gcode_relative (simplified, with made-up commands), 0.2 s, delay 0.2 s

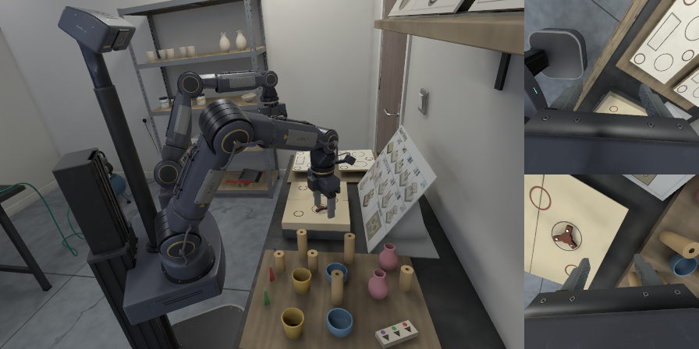R 496 -206 130, 0 0 -100, 2 -100 0, 70. L 522 259 236, 0 -10 -99, 100 -5 0, 90. Base. Camera 130 -880 644, 23 86 -45, 94 -32 -12

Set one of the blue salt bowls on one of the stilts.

T1 G91 G1 X-17.2 Y-46.2 Z8.4 A-0.1 B0.3 C0.7 S70.2
